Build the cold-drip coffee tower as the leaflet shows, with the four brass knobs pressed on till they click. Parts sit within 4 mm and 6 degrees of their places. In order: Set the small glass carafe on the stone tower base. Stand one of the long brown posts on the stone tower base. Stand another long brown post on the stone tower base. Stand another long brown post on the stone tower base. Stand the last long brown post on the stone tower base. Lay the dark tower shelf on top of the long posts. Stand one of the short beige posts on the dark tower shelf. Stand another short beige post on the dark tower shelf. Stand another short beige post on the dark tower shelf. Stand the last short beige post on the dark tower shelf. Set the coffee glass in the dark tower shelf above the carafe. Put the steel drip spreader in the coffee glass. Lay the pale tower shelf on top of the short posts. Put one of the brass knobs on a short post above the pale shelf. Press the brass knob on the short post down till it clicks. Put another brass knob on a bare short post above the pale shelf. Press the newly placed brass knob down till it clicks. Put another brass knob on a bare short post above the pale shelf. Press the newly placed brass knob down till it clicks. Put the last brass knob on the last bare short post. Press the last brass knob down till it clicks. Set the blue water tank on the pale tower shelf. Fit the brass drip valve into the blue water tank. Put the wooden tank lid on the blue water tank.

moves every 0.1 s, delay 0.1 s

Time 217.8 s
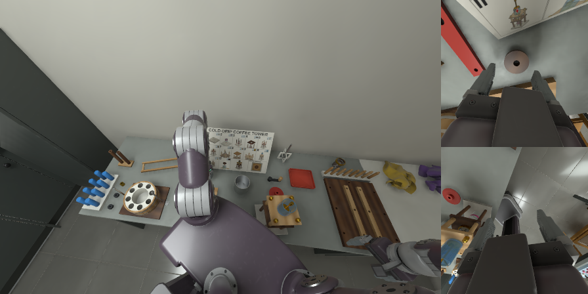C555 R625666248500600500548500412092e594549237 L474732358500600499581499441079e474606353 E539554

hold
hold
hold
L500499499
hold
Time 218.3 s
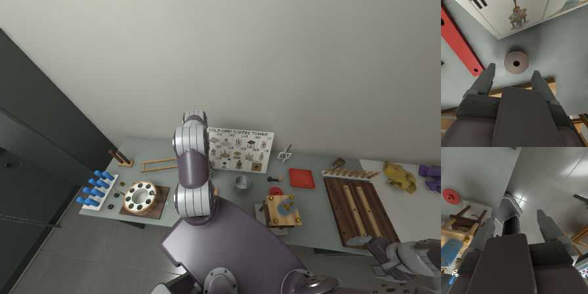C555 R625666248500600500548500412092e594549237 L474732358500600500581499441079e474606353 E539554

hold
L504508502
L507518504
L506521503
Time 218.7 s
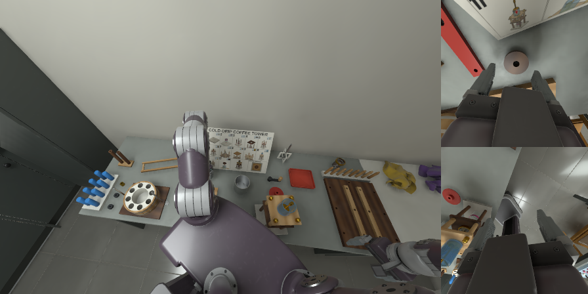C555 R625666248500600500548500412092e594549237 L475733359500600500581500441079e475607353 E539554

L502518500501500500500
L500510499
R499499498
hold
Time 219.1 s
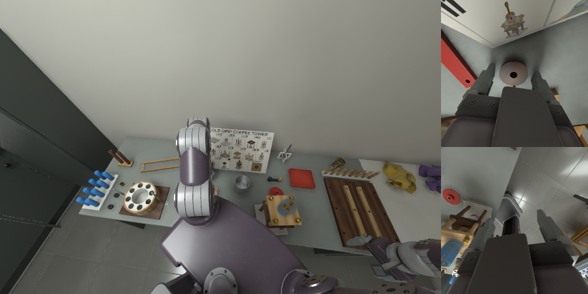C555 R625666248500600500548500412092e594549237 L476741360500600500581500441079e476615353 E539554

L500499499500500500460
L500499500500500500460
L500499500500500500460
L500499499500500500490
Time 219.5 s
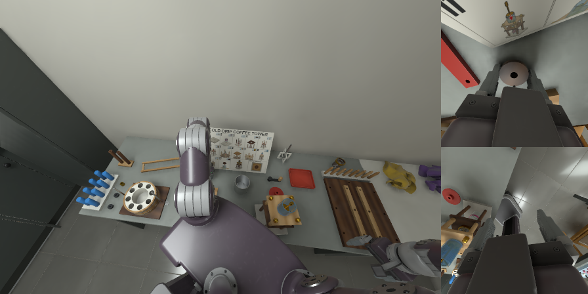C555 R625666248500600500548500412092e594549237 L476741360500600500581500441056e476615353 E539554

L500497498500500500490
L502488497500500500490
L506477496
L515467490500501500500
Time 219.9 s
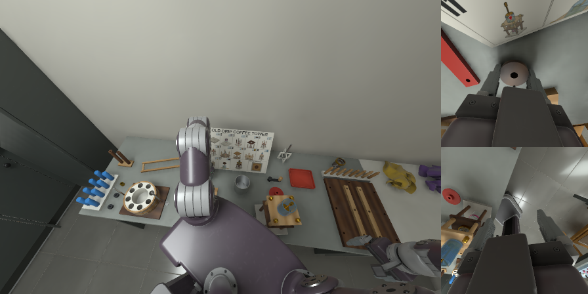C555 R625666248500600500548500412092e594549237 L477739359500600500581500441056e477613353 E539554

L523462484500502500490
L529459479500502500490
L532458478500503500490
L534458477499503500500
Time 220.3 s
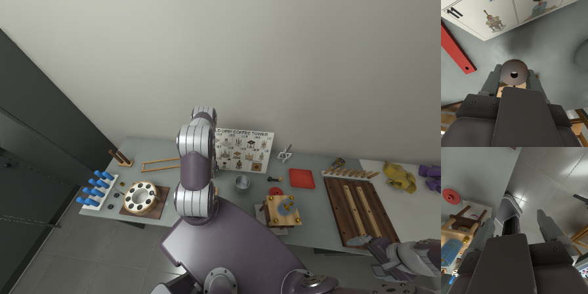C555 R625666248500600500548500412092e594549237 L485724354500600501580501439054e485598350 E539554

Re499500500 L534458477499503499500e532459482
L534458477499503499500
L534458477499503499500
L534459477499503500500
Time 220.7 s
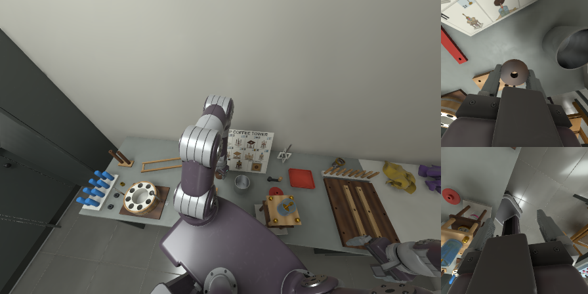C555 R625666248500600500548500412092e593549237 L499707345500600501577501436054e498581342 E539554

L534460477499503500500
L535460476499503500500
L536460477499503499500
L536459477499503500500
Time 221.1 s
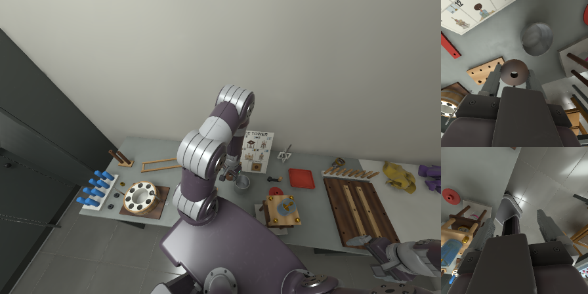C555 R625666248500600500548500412092e593549237 L513691336500600501574500433054e509565329 E539554

L537459476500503500500
L537460475500503500500
L537462475499503500500
L537463475499503500500
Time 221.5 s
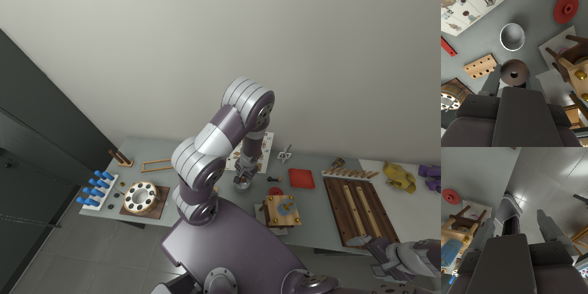C555 R625666248500600500548500412092e593549237 L528675327500600502571501430054e513551312 E539554

L538464475499503499500
L539465474499503499500
L540465474499503500500
L541467473499504500500
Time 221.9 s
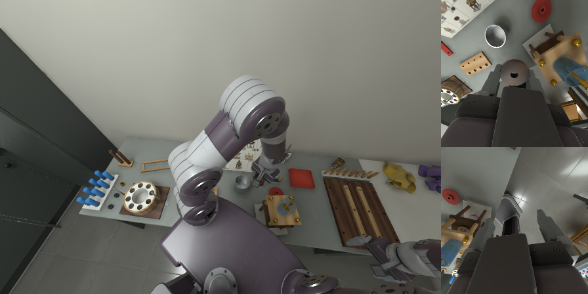C555 R625666248500600500548500412092e593549238 L544660317500600502568501427054e511544299 E539554

L541471472499504499500
L539479473499503499500
L536487476499503500500
L526498483499502500500
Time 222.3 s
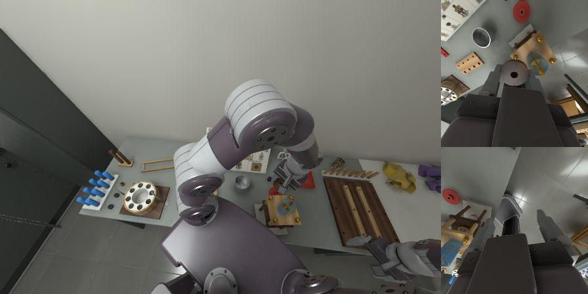C555 R625666248500600500548500412092e593549238 L561648306500600501565501424054e514542293 E539554

L516506490
L506506495499501499500
L501502498
hold
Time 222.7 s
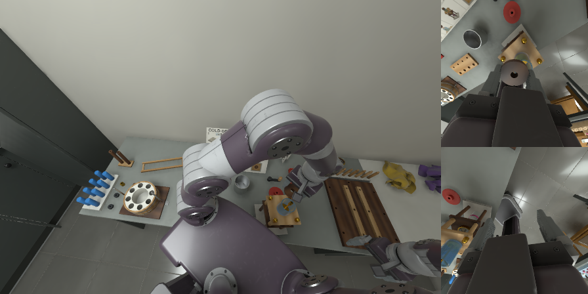C555 R625666248500600500548500412092e593549238 L569649301500600500563500422054e519545291 E539554

hold
L499499500
hold
L499500495
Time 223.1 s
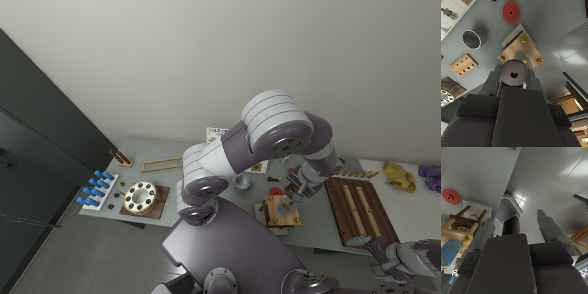C555 R625666248500600500548500412092e593549238 L569649301500600500563500422054e520545291 E539554

L499501485
L499502478
L498502478
L498504485
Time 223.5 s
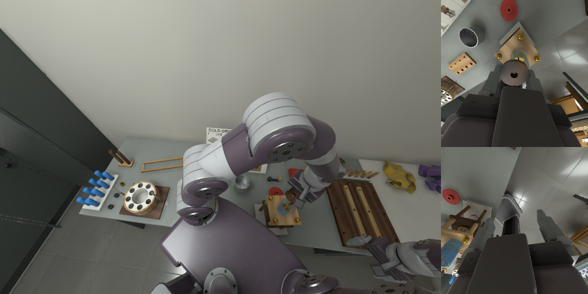C555 R625666248500600500548500412092e593549237 L570650295500600500563500422054e520545289 E539554

L498508493
L499511499
L499510501
L499510500
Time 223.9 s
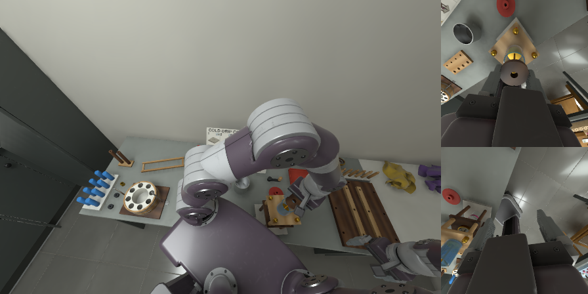C555 R625666248500600500548500412092e593549238 L569653292500600500563500422054e522546288 E539554

L498514500
L498517499
L498517500
L499514500
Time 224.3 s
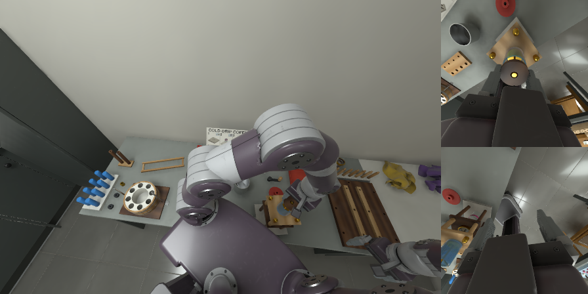C555 R625666248500600500548500412092e593549238 L569659292500600500563500422054e525549288 E539554

L498511500
L498507500
hold
hold
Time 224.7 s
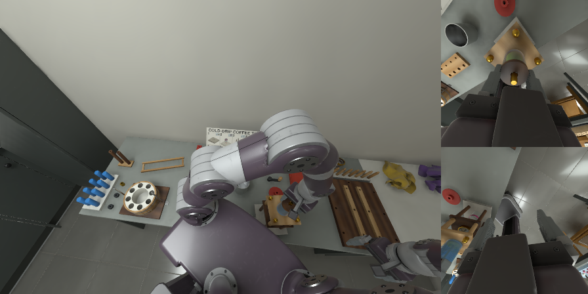C555 R625666248500600500548500412092e593549238 L569664292500600500563500422054e528552288 E539554

hold
hold
L499500500500500500517
hold
L498500500
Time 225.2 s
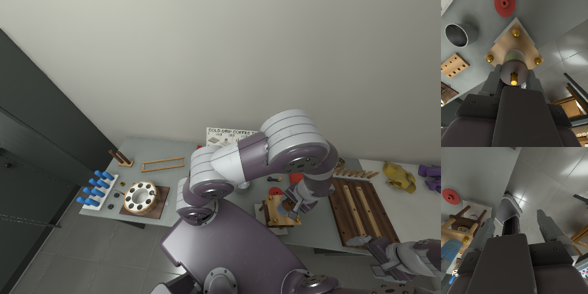C555 R625666248500600500548500412092e593549238 L569664292500600501563500422062e528552288 E539554

hold
L498493500500499500500
L499482500500497500500
L496473502500495500500
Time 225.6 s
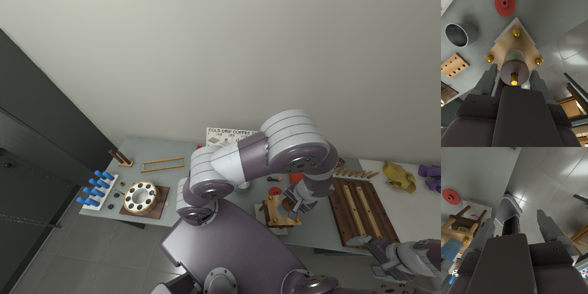C555 R625666248500600500548500412092e593549238 L569664292500600500563500422071e527551288 E539554

L491471505500494500500
L482474513500493500505
L472479522500492500500
L464486528500492500504
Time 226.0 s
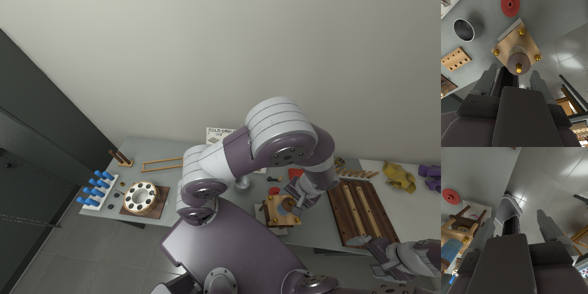C555 R625666248499600500548500412092e593549238 L566653294501600500569500428076e519545289 E539554

L459492532500491501500
L457495534500490501504
L456498534500490501500
L455501534501491501504
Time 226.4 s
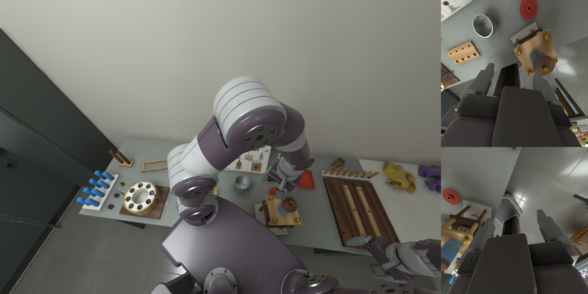C555 R625666248500600500548500412092e593549237 L551649307501600500578499437084e507540293 E539554

L455503534501491501500
L456504534501490501503
L456504534501490501500
L456505535501490501503
